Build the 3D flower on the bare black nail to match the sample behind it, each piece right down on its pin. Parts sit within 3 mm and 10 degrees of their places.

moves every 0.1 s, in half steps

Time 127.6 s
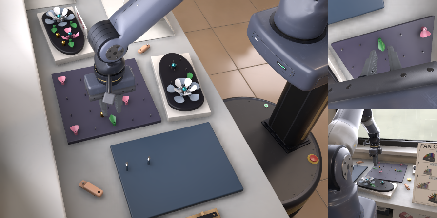C551 R475697401499600500407499463025e534587433

R503514503500506500500
R503522503500506500500
R501526502500504500500
R501526502
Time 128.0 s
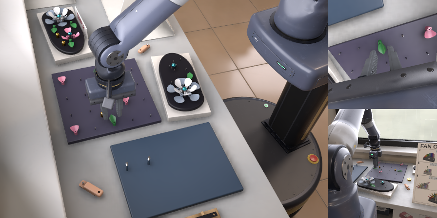C551 R475701401500600500406500467025e532589432

R501518502
R501508502
hold
hold
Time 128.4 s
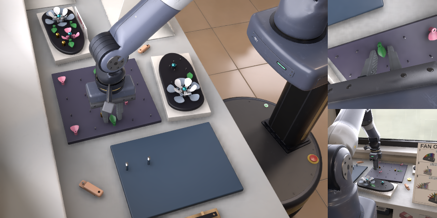C551 R475704401500600500406500467025e532591432

R501498502500500500475
hold
hold
hold
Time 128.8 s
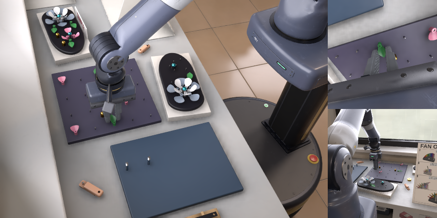C551 R475704401500600500406500467017e532591432

hold
R501492502
R501484502
R501466502
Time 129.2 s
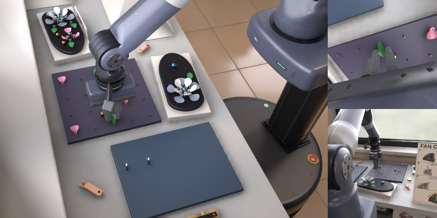C551 R475702401500600500406500467016e532590432

R507450505
R521446519500498500500
R539454535
R557472554503496500500
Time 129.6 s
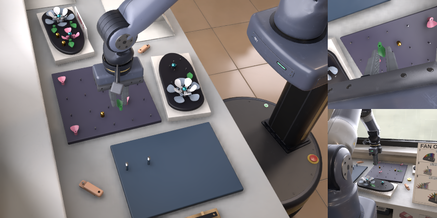C551 R481692407499600500406499466016e537580435

R572488568504494502500
R581494575504494502500
R584496576503496500500
R584498576503496500500
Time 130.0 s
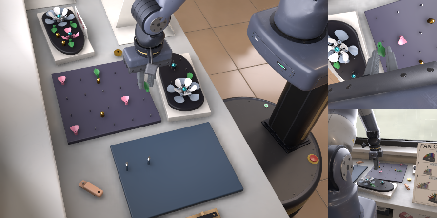C551 R498691422498600502408499462016e545567442

R580498574504494502500
R568498563
R552500548503498500500
R530504529
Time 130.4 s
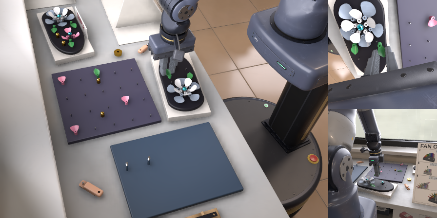C551 R511691435496600504409499459016e551560448

R513508512502498499500
R505508503
R501506502
hold
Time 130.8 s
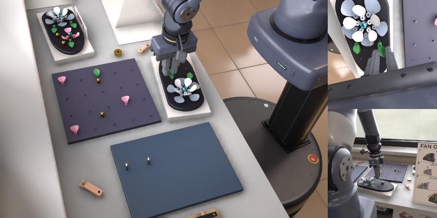C551 R512693435497600505409499459016e550561448

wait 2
R501502502
R501504502
R501510502500502500500
R501514502
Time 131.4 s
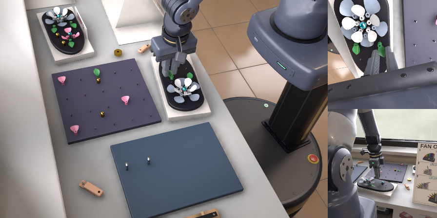C551 R512694436497600505409499459016e549561448

R501514502
R501510502
R500508500
R500506500
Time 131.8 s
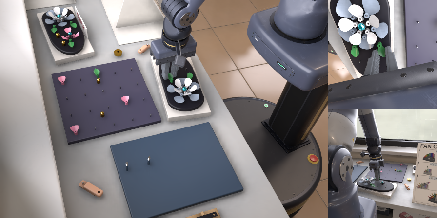C551 R512697435497600505409499460016e548563447

R501504502
R501502502
hold
R501500502
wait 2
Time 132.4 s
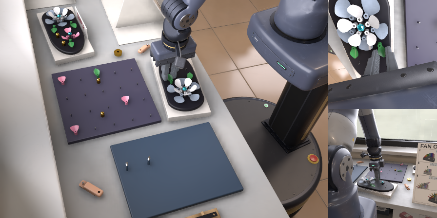C551 R512698435497600505409499460016e547564447

R501502502
R501504502
R501504502
R501502502
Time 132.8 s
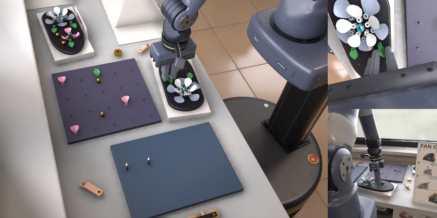C551 R512699435497600505409499460016e547564447

R501502502
R501500502500498500510
R501500502500498500506
hold
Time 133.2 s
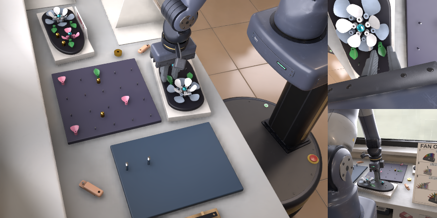C551 R512699436497600505409499459022e546564446

hold
R500496500
R500492500
R501486502
R501476502
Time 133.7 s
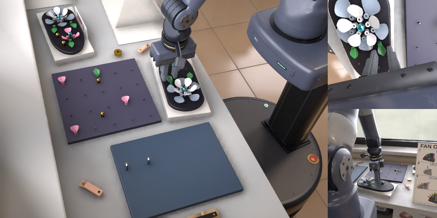C551 R512698435497600505409499459022e547563447

R500468500
R496472498
R489482494500502500508
R472492480
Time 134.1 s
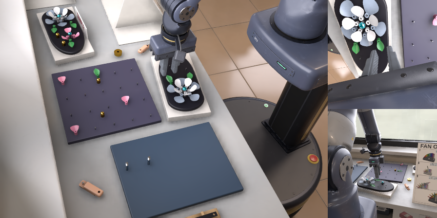C551 R511692435497600505409499459022e550561448

R456498467
R433500453499502498500
R419500443497504500500
R411502437497504500500
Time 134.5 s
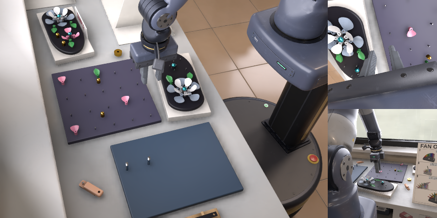C551 R497692425498600504408500461030e545567444

R407502432497504500500
R407500432496504501500
R404498432496504501500
R404500432496504501500
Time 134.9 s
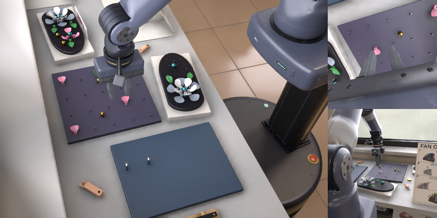C551 R477692410499600502407499464030e536580437

R407500432
R413500436497502500500
R422500443496504501500
R441500459
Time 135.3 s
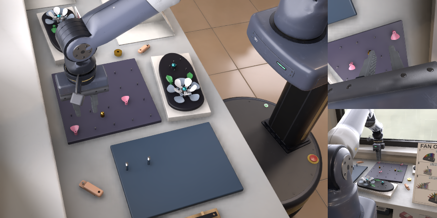C551 R458692396499600500406500466030e527601431

R460500472
R480508486498500501500
R492518497
R497518500
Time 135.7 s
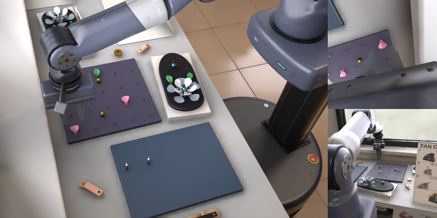C551 R452695391499600500406499466030e525613429

R500512500
hold
hold
hold
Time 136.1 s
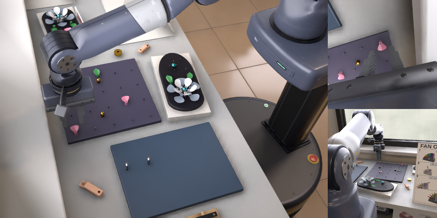C551 R452696391499600499406499466030e525614429

R501500502
R501504502
R501512502
R501518502500502500500
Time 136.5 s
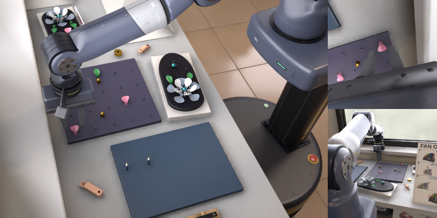C551 R452698391499600500406499467030e524615429

R501520502
R501518502
R501514502
R501506502500500500470
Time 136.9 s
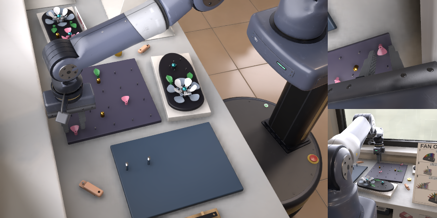C551 R452702391499600500406499467030e524618429

hold
hold
hold
hold
R501492502
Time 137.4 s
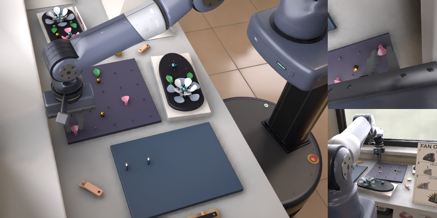C551 R452702391499600500406499467020e524618429

R501484502
R501466502
R504450505
R512446511500504500500
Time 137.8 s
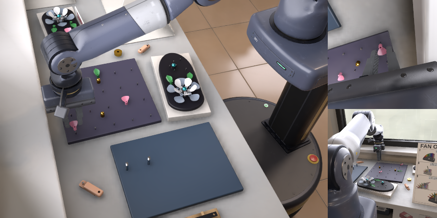C551 R452696391499600500406499467020e525613429

R521456519500510500500
R537472534500518500500
R555488548500526497500
R572494562500534497500
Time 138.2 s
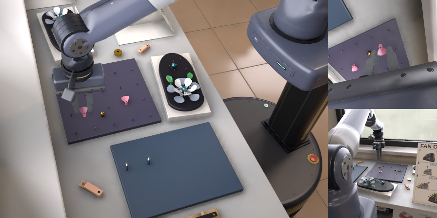C551 R460690398499600500402499480020e529596433

R583496571502540499500
R591496578502544499500
R593498581503546497500
R592498582503546497500
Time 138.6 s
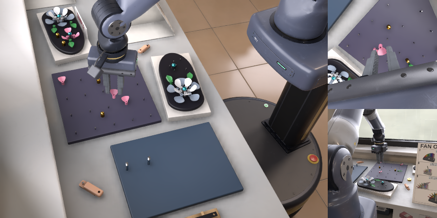C551 R478689414500600501401500512020e537577441

R595500582503546497500
R595498582503544497500
R596498584503544500500
R592498579503544500500
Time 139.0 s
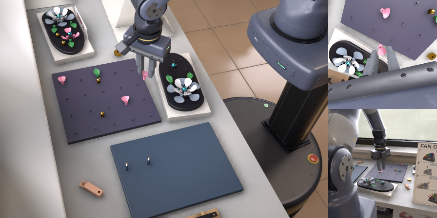C551 R498690432500600502411500545020e546564449

R591498578503544497500
R577498568503538497500
R565498557502532499500
R548500540503522500500
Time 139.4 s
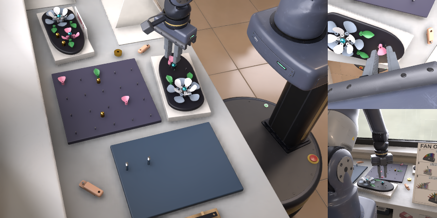C551 R516690447502600503428500569020e553557456

R531500526503514500500
R517504514502508499500
R507508508
R503510503
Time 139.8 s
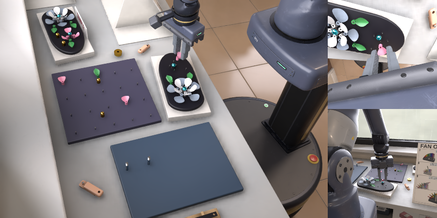C551 R520691451502600504433499574020e553556458

R501508502
hold
R500500500
hold
hold
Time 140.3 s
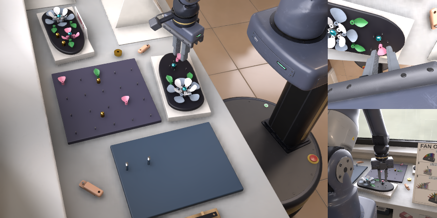C551 R520692451503600504433499574020e552557457

R500502500498502501500
R501504502497506503500
R501508502495508504500
R501512502495508504500
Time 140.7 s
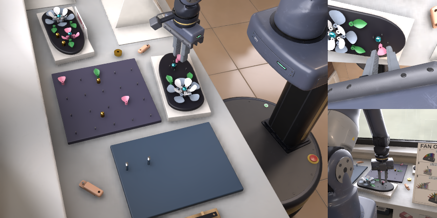C551 R520693451501600502435499576020e552557458

R501514502
R503512500498502501500
R502508499
R500506500
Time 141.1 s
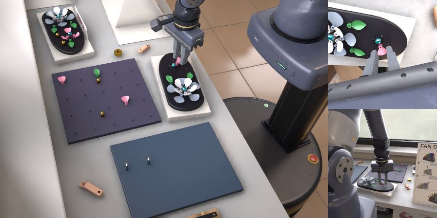C551 R520696451500600500437500578020e550559458

R501504502
R501504502
hold
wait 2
R501500502
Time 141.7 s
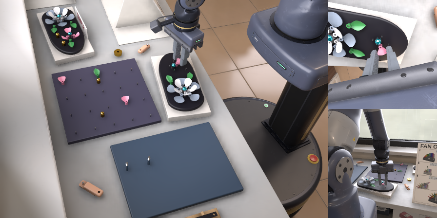C551 R520696451500600500437500578020e549559458

R501502502
R501504502
R501504502502500499500
hold
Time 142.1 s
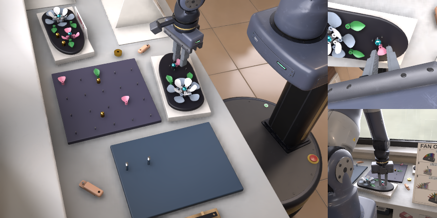C551 R520697451500600501437500578020e548560457

R501502502500500500510
R501500502500500500506
hold
hold
hold
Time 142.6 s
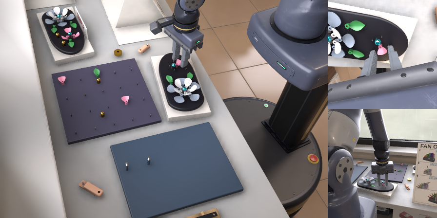C551 R520697451500600501437500578026e548560457

R500496500
R500492500
R500486500
R498482501500498500500
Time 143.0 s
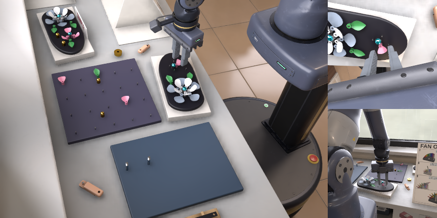C551 R520695451500600501437500578026e549559457

R492484499500496500500
R482492497500492500503
R462496493500484500500
R443500489500474500500
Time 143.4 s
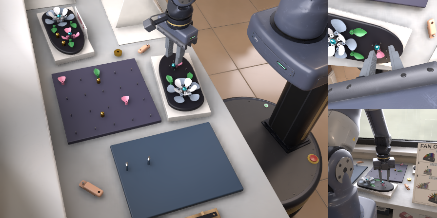C551 R514693449500600501430500571029e550559458

R419500486498466501500
R402500482498460501500
R391500478500454500500
R389500479500452500500
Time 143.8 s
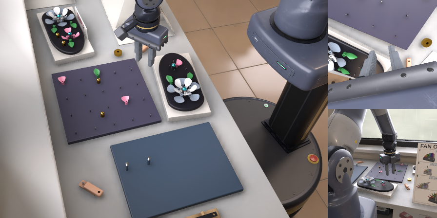C551 R492694445500600501411500546029e541566456

R389500479498452501500
R387500479498452501500
R388500478498452501500
R388500478500452503500
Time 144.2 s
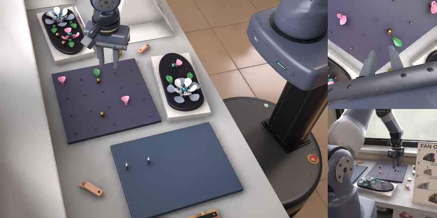C551 R467694440500600500401500511029e531579454

R389500479500452503500
R391500481498454501500
R402500482498458501500
R417498484500464503500
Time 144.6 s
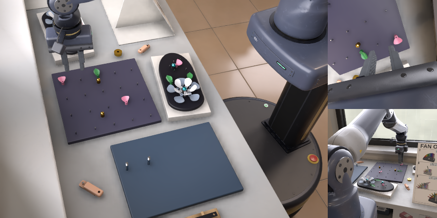C551 R445694435500600500403500477029e521599453

R441498487500476503500
R462500493500484503500
R479504497
R492510499
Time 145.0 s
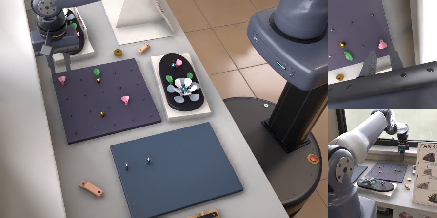C551 R437695434499600500406499467029e517613452

R499510498
R500506500500498500500
R501502502
R501500502
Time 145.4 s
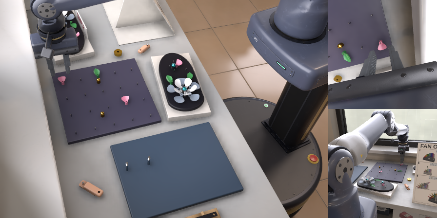C551 R437696434500600500406500466029e517615452

hold
hold
R503500500
R503504500
R501512502
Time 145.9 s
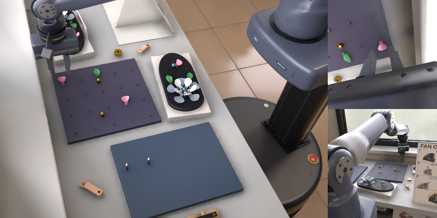C551 R437697434499600500406499466029e517615452

R501520502
R501524502
R503522500
R503514500
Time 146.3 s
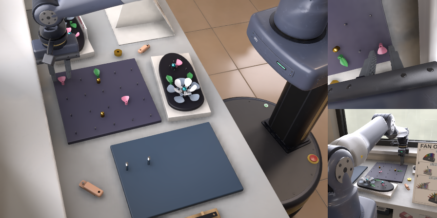C551 R437702434499600500406499466029e516618451

R503506500498500501471
R501502502
hold
hold
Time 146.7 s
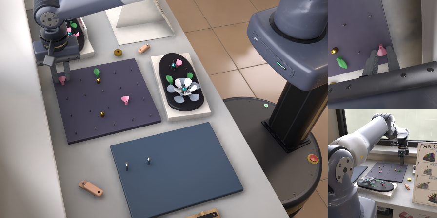C551 R437703434499600499406499466020e516618452

hold
R500492500
R500484500
R503466500
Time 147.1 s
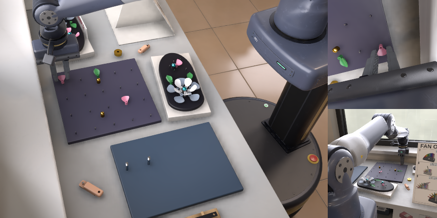C551 R437701434499600499406499466020e516618452

R507450502501498502500
R520452504501494502500
R538466507500486500500
R567480513500476500500
